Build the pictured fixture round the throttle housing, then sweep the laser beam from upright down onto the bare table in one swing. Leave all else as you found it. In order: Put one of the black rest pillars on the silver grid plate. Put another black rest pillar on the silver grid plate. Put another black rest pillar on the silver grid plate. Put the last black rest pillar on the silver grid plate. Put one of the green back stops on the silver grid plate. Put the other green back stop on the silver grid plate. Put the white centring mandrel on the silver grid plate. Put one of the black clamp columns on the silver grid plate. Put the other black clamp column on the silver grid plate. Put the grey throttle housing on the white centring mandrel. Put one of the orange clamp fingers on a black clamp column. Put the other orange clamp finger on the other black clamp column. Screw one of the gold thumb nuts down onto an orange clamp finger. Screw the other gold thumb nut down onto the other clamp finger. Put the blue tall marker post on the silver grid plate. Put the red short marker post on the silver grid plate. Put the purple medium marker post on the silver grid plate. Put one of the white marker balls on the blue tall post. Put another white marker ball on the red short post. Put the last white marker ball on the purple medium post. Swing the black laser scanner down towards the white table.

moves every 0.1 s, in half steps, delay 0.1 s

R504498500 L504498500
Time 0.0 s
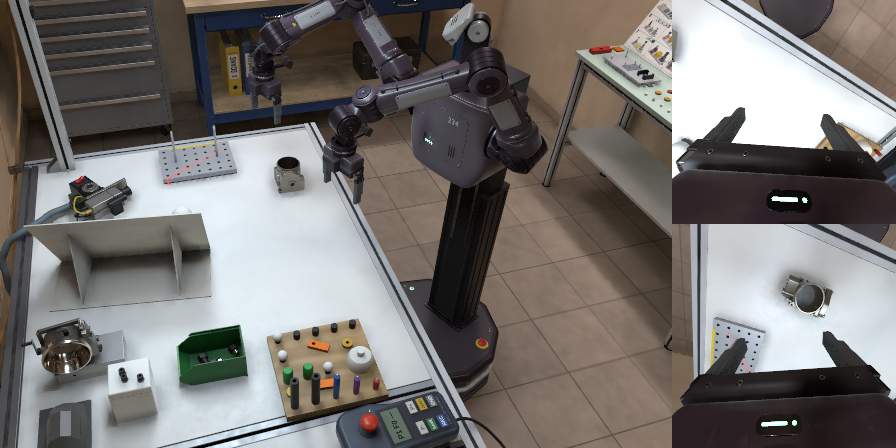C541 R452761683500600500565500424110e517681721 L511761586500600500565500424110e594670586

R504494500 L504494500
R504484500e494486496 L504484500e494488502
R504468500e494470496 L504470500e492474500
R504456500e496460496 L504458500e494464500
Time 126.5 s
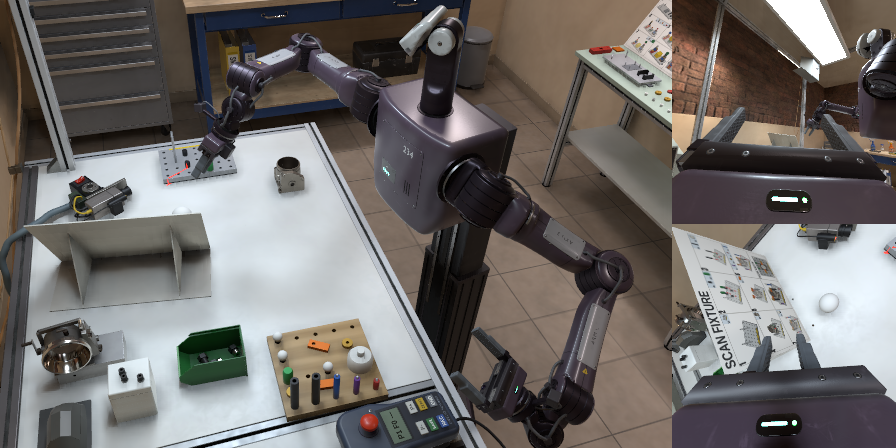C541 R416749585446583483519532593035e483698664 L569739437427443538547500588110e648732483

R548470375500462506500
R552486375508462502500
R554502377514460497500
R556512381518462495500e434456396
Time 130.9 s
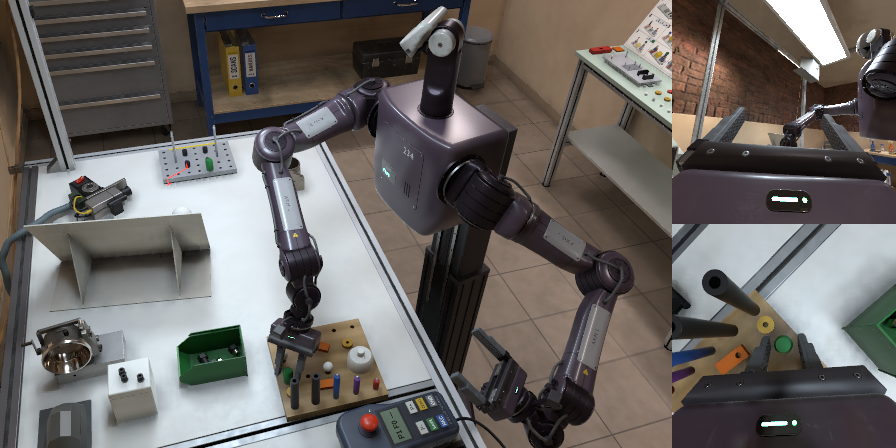C541 R481811471484591461407500538039e469710560 L569739437427443538547500588110e648732484

hold
hold
hold
hold
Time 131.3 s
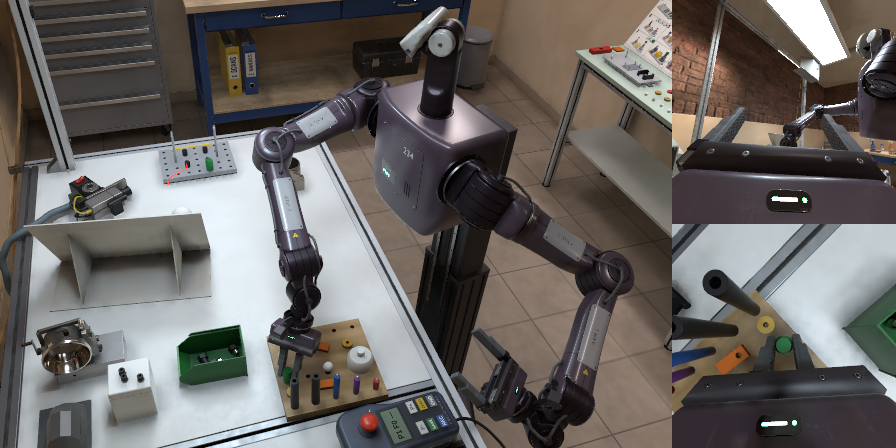C541 R481811471484591461407500538024e469710560 L569739437427443538547500588110e648732484

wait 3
R500478502
R500458506
R491440523498506500500e483458519
R479430547500514500500e474452534
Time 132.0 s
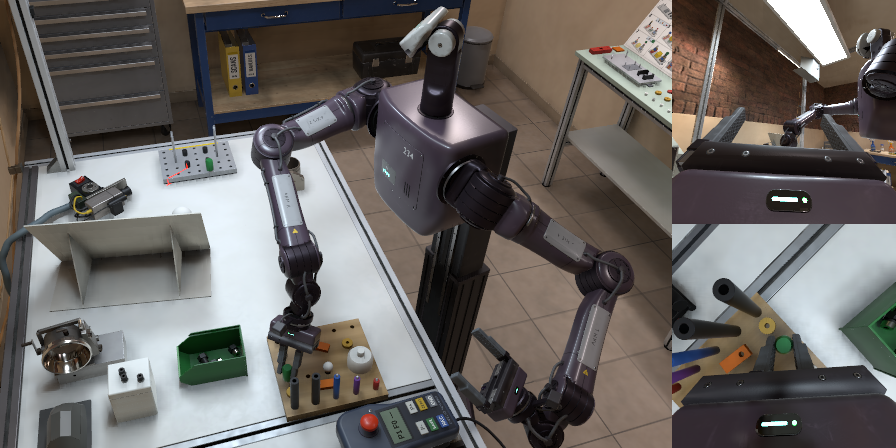C541 R480805472484591461408500538024e467705562 L569739437427443538547500588110e648731483

R465430576500522500500
R454438601500528500500
R447444613500532500500
R445450617500534500500
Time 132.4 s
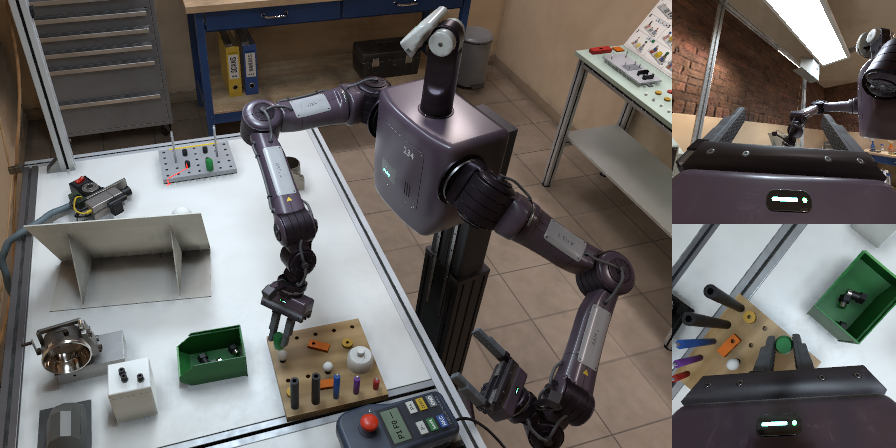C541 R473792486478591464414500552024e460698574 L569739437427443538547500588110e648731483

R447452617500534500500e480464589
R447452617502534500500
R446452619502534500500
R444452619498534500500
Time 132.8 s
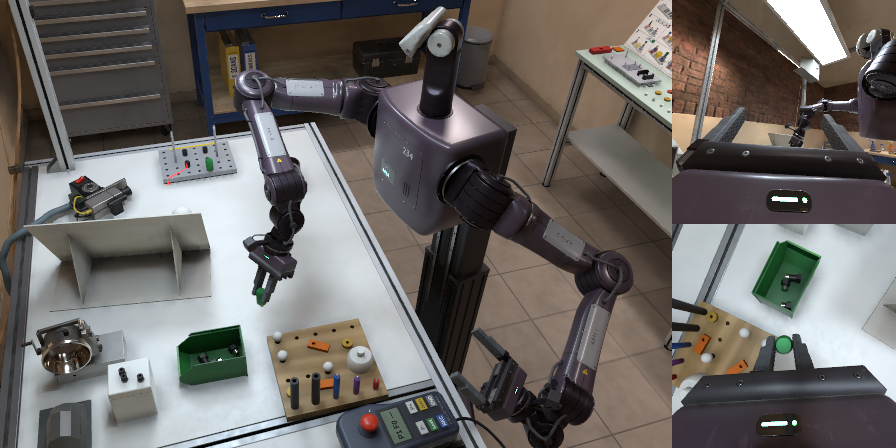C541 R461781511470590470430500572024e455691595 L569739437427443538547500588110e648732484

R444454619496534500500
R444454619496536500500e521482616
R447452617494536502500
R447452617492534501500
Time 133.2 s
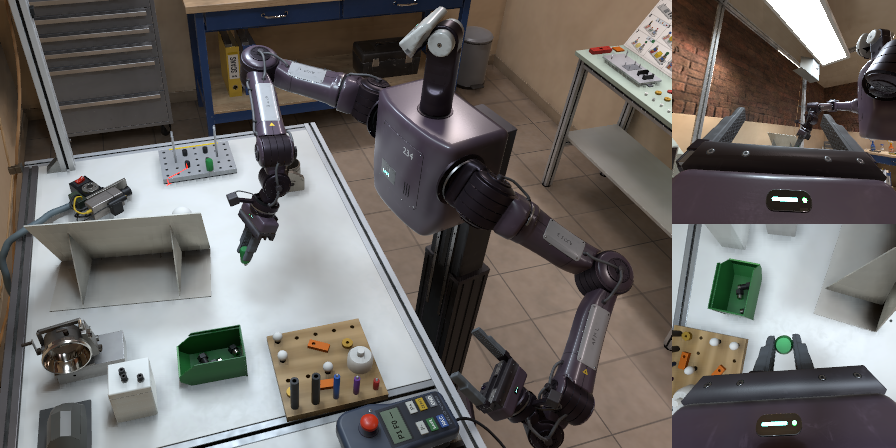C541 R449771536463590476451503587024e457687621 L569739437427443538547500588110e648732483

R447452617490534503500
R445452617488534505500
R445458617486534505500
R444466619488534505500
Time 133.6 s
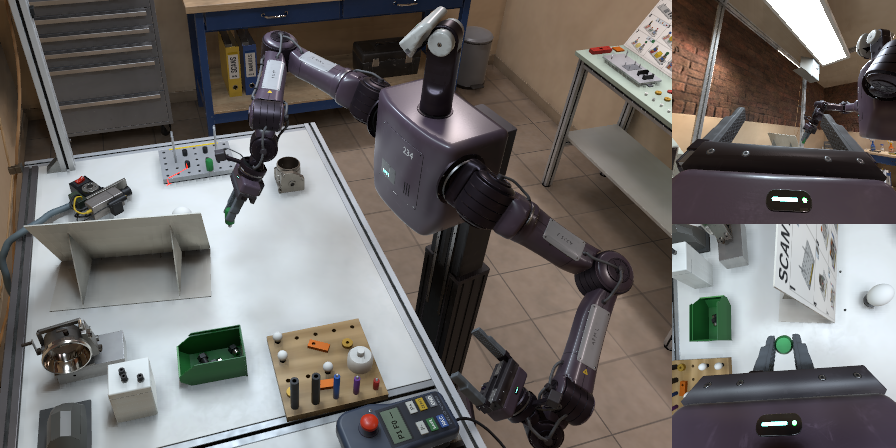C541 R435759564454586479477511597024e474692654 L569739437427443538547500588110e648732483

R444490621496536502500
R446516623506536496500
R448538621512534493500
R451550617515532491500
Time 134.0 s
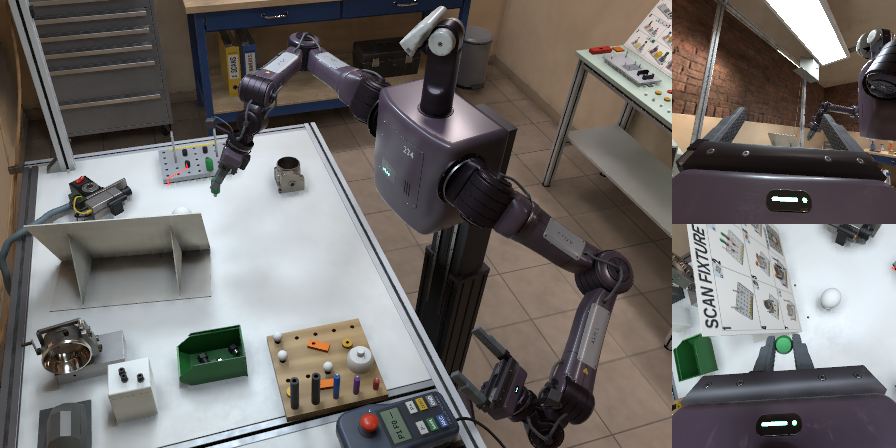C541 R424758587450586489501513599024e483698664 L569739437427443538547500588110e648732483

R455554617513534491500
R455554617508534493500
R455552615506532494500
R455552615504532494500
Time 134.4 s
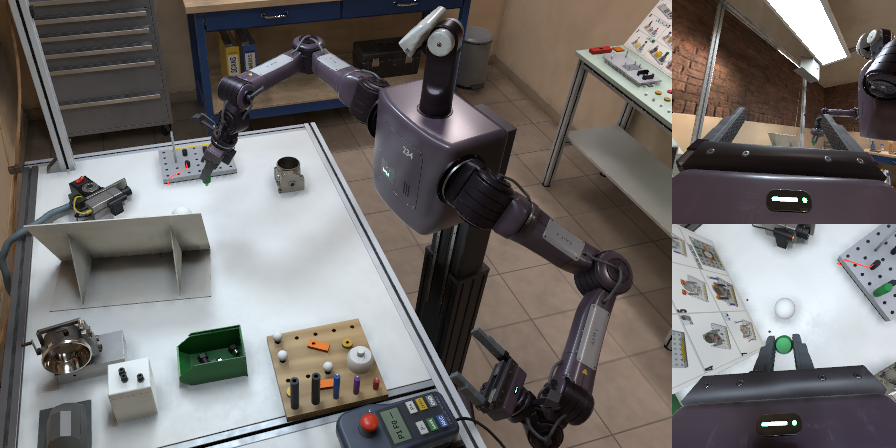C541 R413770613456590508526504596024e487700666 L568739437427443538547500588110e648732483

R453552613504534496500
R451552611502534498500
R451552611502532500500e481496487
R453552611502532502500e473492480
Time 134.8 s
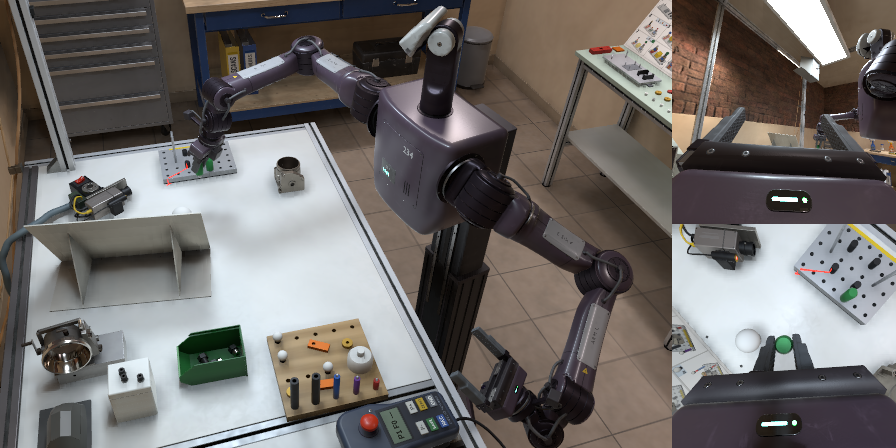C541 R402782638464591521550500587024e486701666 L569739437427443538547500588110e648732483

R453552611500532502500e464494472 Le500502500
R453550609500532502500
R454542599502530502500
R463540584502524502500
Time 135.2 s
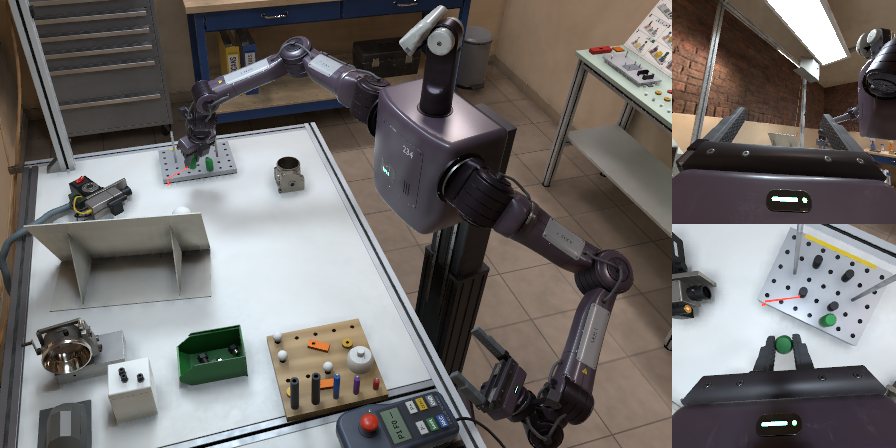C541 R390795666471591530572500570024e475701657 L569739437427443538547500588110e648732483

R472532556500516502500
R486524529500510502500
R495520510
R500520502
